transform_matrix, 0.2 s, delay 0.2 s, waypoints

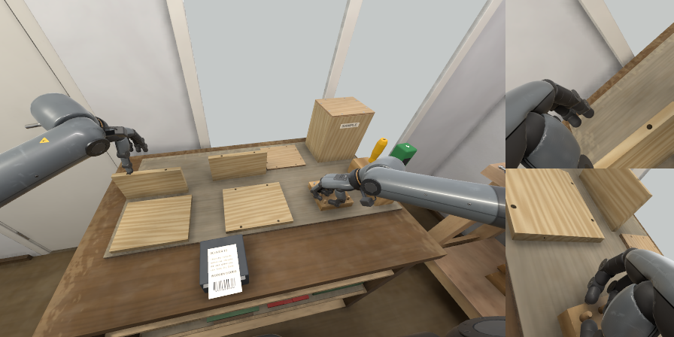R 496 -319 45, 0 0 -100, 74 67 0, 8, tips 17 29 107, 25 63 109, 6 44 75, -13 40 67. L 622 289 207, 0 0 -100, -100 5 0, 85, tips 17 4 124, 28 -97 125, 6 -98 124, -17 -97 121. Base. Head -8 43. Camera 133 -11 575, 73 -10 -68, -14 -99 0
right matrix: -0.672 0.741 0.004 0.496 0.741 0.672 0.001 -0.319 -0.002 0.003 -1.000 0.045; gripper: 0.008; thumb: 0.017 0.029 0.107; index: 0.025 0.063 0.109; middle: 0.006 0.044 0.075; ring: -0.013 0.040 0.067
left matrix: -0.053 -0.999 0.002 0.622 -0.999 0.053 -0.002 0.289 0.002 -0.003 -1.000 0.207; gripper: 0.085; thumb: 0.017 0.004 0.124; index: 0.028 -0.097 0.125; middle: 0.006 -0.098 0.124; ring: -0.017 -0.097 0.121
base: 0.000 0.000 0.000
head: -0.137 0.749

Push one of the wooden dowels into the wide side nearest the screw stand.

right matrix: -0.671 0.741 0.006 0.496 0.741 0.671 0.000 -0.319 -0.004 0.004 -1.000 0.040; gripper: 0.005; thumb: 0.017 0.032 0.107; index: 0.025 0.060 0.109; middle: 0.006 0.043 0.075
left matrix: -0.056 -0.998 0.002 0.622 -0.998 0.056 -0.001 0.289 0.001 -0.002 -1.000 0.207; gripper: 0.084; index: 0.028 -0.097 0.124; middle: 0.006 -0.099 0.124; ring: -0.018 -0.097 0.121
